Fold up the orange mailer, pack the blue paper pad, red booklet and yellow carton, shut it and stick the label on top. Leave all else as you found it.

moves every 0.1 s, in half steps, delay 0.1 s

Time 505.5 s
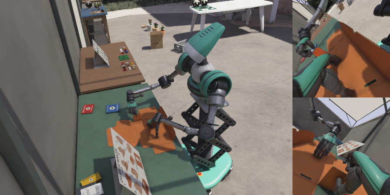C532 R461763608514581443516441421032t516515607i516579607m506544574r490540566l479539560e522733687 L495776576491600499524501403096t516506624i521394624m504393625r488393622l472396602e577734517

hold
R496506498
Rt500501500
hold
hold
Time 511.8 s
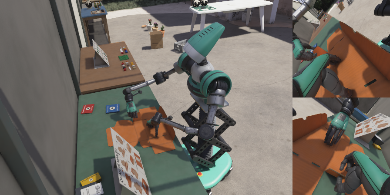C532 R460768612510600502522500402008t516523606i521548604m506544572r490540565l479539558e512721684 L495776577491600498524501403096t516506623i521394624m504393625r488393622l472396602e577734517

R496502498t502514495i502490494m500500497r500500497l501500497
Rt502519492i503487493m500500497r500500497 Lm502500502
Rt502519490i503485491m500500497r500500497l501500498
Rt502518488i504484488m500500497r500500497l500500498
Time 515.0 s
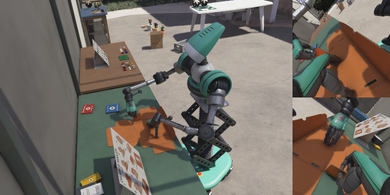C532 R460767612509600502522500402000t517533608i520546605m506545563r490543556l478542550e511721684 L495776577491600499524501403096t516506624i521394624m504393625r488393622l472396602e577734517

Lt500501500
hold
hold
hold
Lm503503502
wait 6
R505502508495500518500 Lm502504502
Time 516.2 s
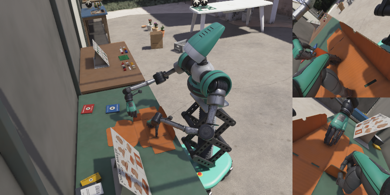C532 R460767612509600502522500402000t517533608i520546605m506545563r490543556l478542550e511721684 L495776577491600498524501403096t516506624i521394624m504393625r488393622l472396602e577734517

R515494515491500539500
R527492516487500547500 Lt500501500
R533494514487500549500
R535498512487500549500
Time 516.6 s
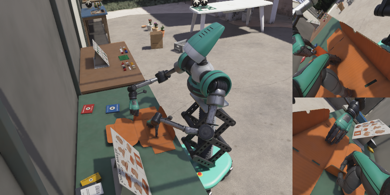C532 R462765614487599497522500402000t517533608i520546605m506545563r490543556l478542550e518724696 L495776577491600498524501403096t516507624i521394624m505393625r488393622l472396602e576734517

R535502510487500547500
R539508511487500547500 Lm501504503
R543514513489500545500
R545520513492500533500
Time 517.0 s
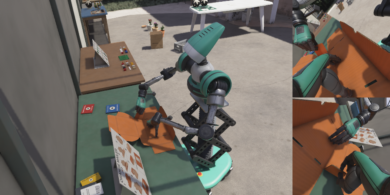C532 R468763615452587488522498402000t517533608i520546605m506545563r490543556l478542550e530725712 L495776577491600498524501403096t516506624i521394624m505393625r488393622l472396602e576734517

R543524511495500520500 Lm500504503
R537530509500500504500t502516488i504482484
R533534510502500494500
R527538510503500490500
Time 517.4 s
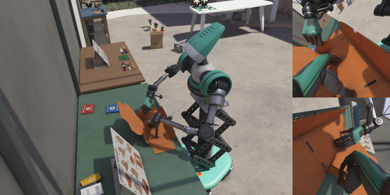C532 R476764617438577484522498403000t515533608i520547605m506545563r490543556l478542550e539724720 L495776577491600498524501403096t515506624i521394624m504393625r488393622l472396602e576734517

R521540509503500490500
R508530505503500492500 Lm501505503
R498522502 Lt502502499
hold
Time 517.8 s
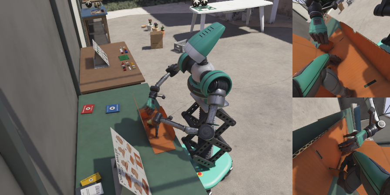C532 R482768619442580485522497403000t514534607i520547605m506545563r490543556l478542550e542723722 L495776577491600498524501403096t515506624i521394624m504393625r488393622l472396602e576734517

Lt502501500
hold
Lt503501500m502505503
Rt504515490 Lt503501500
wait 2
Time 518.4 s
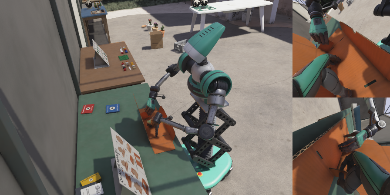C532 R482768619442580485522497403000t515533607i520547605m506545563r490543556l478542550e542724722 L495776577491600499523501403096t515506624i521394624m504393625r488393622l472396602e576734517

hold
Lt503501500
hold
hold
Lm502506503
hold
hold
Lt503501500
hold
Lt504501500m501506503
hold
hold
hold
Ri504482483
hold
hold
hold
Lm501507503
hold
hold
hold
Rt505514491i505481483
hold
hold
hold
hold
hold
hold
hold
hold
hold
hold
hold
Lt504501500
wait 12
Lm501507503
hold
hold
Rt505514492i505481482
hold
Lm500508503
hold
hold
hold
hold
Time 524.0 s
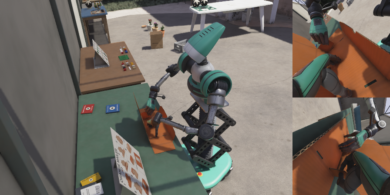C532 R482768619442580485522498403000t515533607i520547605m506545563r490543556l478542550e542724722 L495776577490600499523501403096t516506624i521394624m504394625r488393622l472396602e576734517

Lt503501499
hold
hold
Lm501507503
hold
hold
Lm502507504
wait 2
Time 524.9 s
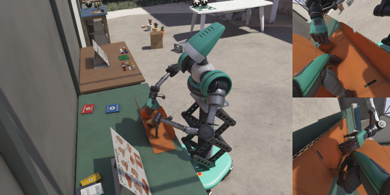C532 R482768619442580485522498403000t515533607i520547605m506545563r490543556l478542550e542724722 L495776577490600499523501403096t515507623i521394624m504393625r488393622l472396602e576735517

hold
Lm501508503
hold
Lm501508502
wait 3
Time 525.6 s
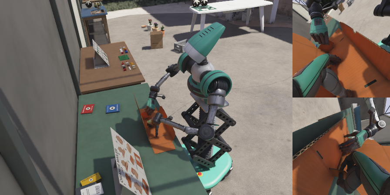C532 R482768619442580485522498403000t515533607i520547605m506545563r490543556l478542550e542724722 L495776577490600499523501403096t516507623i521394624m504394625r488393622l472396602e577735517

R500520500 L504528494
R508526501502502498500 L504516494
R506530502t506514492i505481481 L504498494
R500528502 L502472496t498503501
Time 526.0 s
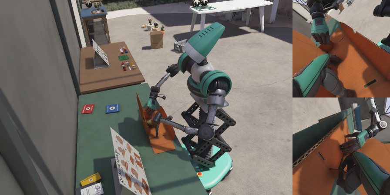C532 R484770619443581485522498402000t516533607i520547605m506545563r490543556l478542550e543724722 L495775577491600498523500403096t518507623i521394624m503393625r488393622l472396602e576734517

R498522502 L500432498t497504501
Rt504517488i504484489 L498408498m500497498
L498436500t499502500m499494498
Lm499493498
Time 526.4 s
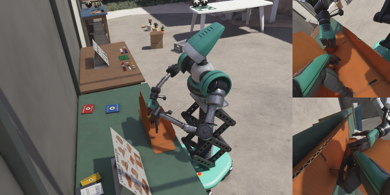C532 R484771619442580485522498402000t516533607i520547604m506545563r490543556l478542550e543724722 L496763576493600495523496403096t516511623i521394624m505400627r488393622l472396602e573731515

L498500500
hold
hold
hold
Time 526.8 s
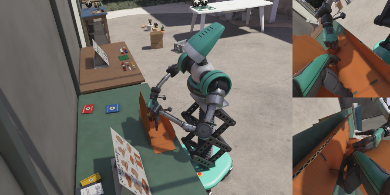C532 R484771619442580485522498402000t516533607i520547604m506545563r490543556l478542550e543724722 L496760576494600494523496403096t516512623i521394624m504394625r488393622l472396602e572730515

L496504500
L494504498
L494504498
hold
hold
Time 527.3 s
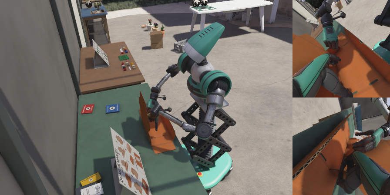C532 R484771619442580485522498402000t516533607i520547604m506545563r490543556l478542550e543724722 L496760576494600494523496403096t516512623i521394624m504394625r488393622l472396602e572730515

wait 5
Li499500500m500504500
Li498500500m500522496r500516501l500505503
Li496500500m500548481r500544492l502529507
Li495500500m502555458r502563465l506558492
Lm502538455r503549448l507559463
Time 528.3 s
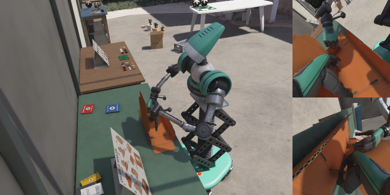C532 R484771619442580485522498402000t516533607i520547604m506545563r490543556l478542550e543724722 L496760576494600494523496403091t516512623i519394624m504418621r487412622l472404606e572730515

Lr502523457l505534454
Ll501508465
Lm500501496l500500488
Lr500500498l501500498
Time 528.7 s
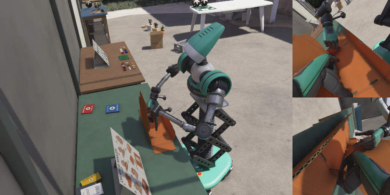C532 R484771619442580485522498402000t516533607i520547604m506545563r490543556l478542550e543724722 L496760576494600494523496403073t516512623i515394624m506456576r490461571l479461565e572730515

Lr500500498l501500498
hold
Lr500500498
Ll500500499
Lr500499499
Lr500499499
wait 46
L525500462499480490500t499491501i500503501
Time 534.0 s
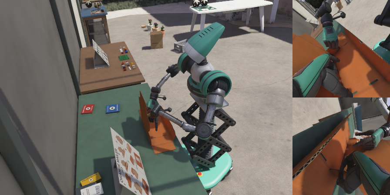C532 R484771619442580485522498402000t516533607i520547604m506545563r490543556l478542550e543724722 L496760576494600494523496403072t516512623i515394624m506456575r490460567l479461560e572730515

L551500424499458480500t499489502i500509502
L560502408500448476500i500511501
L556502408500448476500t500493501i500507501
L550502410502448476500i499505500
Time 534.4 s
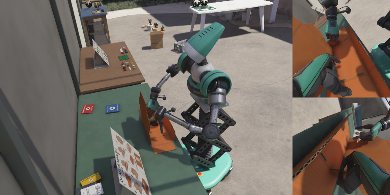C532 R484771619442580485522498402000t516533607i520547604m506545563r490543556l478542550e543724722 L505760563507600494546492412058t515503624i515403625m506456575r490460567l479461560e583727507

L542502413506450475500t501496501i500505501m500500499r500500499
L530502416510450477500t501485501i501517501m500500497r500500497l500500498
L518502419515450479500t500500499i500501500m501500500r500500499l500499500
L503504426519450483500t500489500i501511500m500500499r500499499l500500499
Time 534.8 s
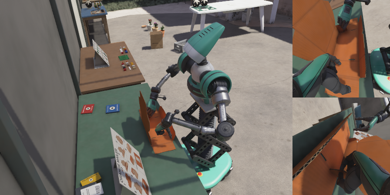C532 R484771619442580485522498402000t516533607i520547604m506545563r490543556l478542550e543724722 L515760545524597505574485435047t516496626i515411626m506456574r490460566l479461559e599718499

L485504433525452486500t499507499i499492499m500500501r500500501l500500501
L462504445532456492500m500500501r500500501
L441504458536460497500
L418508478540466505500
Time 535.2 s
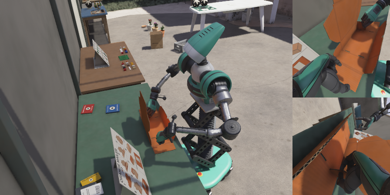C532 R484771619442580485522498402000t516533607i520547604m506545563r490543556l478542550e543724722 L513761531527591532591486462046t515495625i515411626m506456574r490460566l478461559e604716498

L408514498541472509500
L422530528531482508500
L451542550517488507500
L494538557504484504500
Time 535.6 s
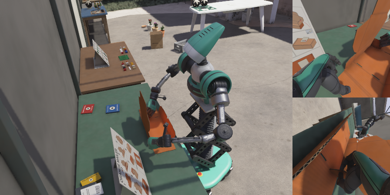C532 R484771619442580485522498402000t516533607i520547604m506545563r490543556l478542550e543724722 L496763532515578561598498479051t515498625i515408626m506457574r490460566l478461559e595727505

L530524552500478502500
L547510547500472500500e583480486
L551506547500468500500e585470484
L544504553500464500500e576474493
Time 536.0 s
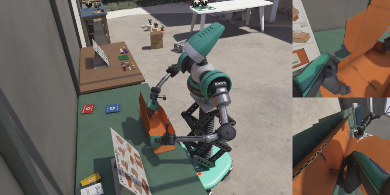C532 R484771619442580485522498402000t516533607i520547604m506545563r490543556l478542550e543724722 L499769543503577564600500495051t515498625i514408625m506457574r490460566l478461559e605728506

L535502564500464500500i501501500e559492510
L519498569502472500500e538520527
L507498568502482500500i501502500
L496500556500490500500i501501500
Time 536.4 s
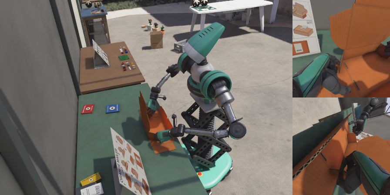C532 R484771619442580485522498402000t516533607i520547604m506545563r490543556l478542550e543724722 L507769555487577563598500520051t515498625i514408625m506457574r490460566l478461559e618726507

L495500536
L511500479i503502501
Ri504482485 L533500424502502498500i504503501
L547500398502498498500i501501501
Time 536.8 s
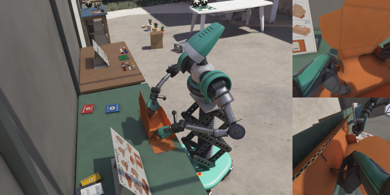C532 R484771619442580485522498402000t516534607i520548606m506545563r490543556l478542550e543724722 L508768560483577562597501525051t515498625i514408625m506457574r490460566l478461559e621730511

L556498412502492500500i500499500e560412472
L571498453500484500500i499499500e586454520
L577498489500478500500
L552500500500484500500
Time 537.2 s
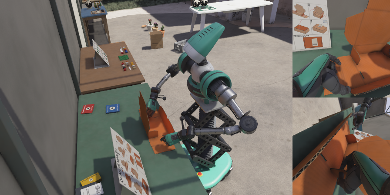C532 R484771618442580485521498402000t516534607i520548606m506545563r490543556l478542550e543724722 L520768543480576561595500531051t515498625i515408626m506457574r490460566l478461559e634713506

L518502499
L500504498500500498500
hold
L498502504500498498500
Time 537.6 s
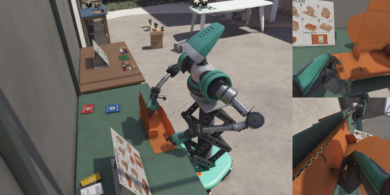C532 R484771619442580485521498402000t516534607i520548606m506545563r490543556l478542550e543724722 L527768543475576560593500538051t515498625i515408626m506457574r490460566l478461559e643713512

L504502526500490500500
L503502544500482500500
L476500534500478500500
L447498512500478500500
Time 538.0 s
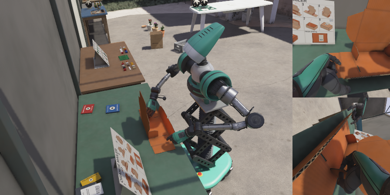C532 R484771619442580485521498402000t516534607i520548606m506545563r490543556l478542550e543724722 L528768548471577558590500544051t515498625i515408626m506457574r490460566l478461559e647720521

L431500495500480500500
L431502491500482500500
L434500499500482500500
L439500512498486498500t501498500
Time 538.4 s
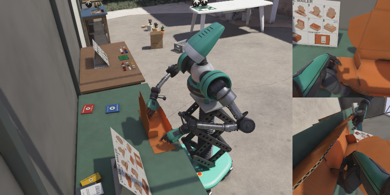C532 R484771618442580485521498402000t516534607i520548606m506545563r490543556l478542550e543724722 L515768548463576553582500557052t514500624i515408626m506457574r490460566l478461559e638736530

L450502532498506498500
L465504549500526500500
L476506554500534500500t502498500
L478504554500534500500
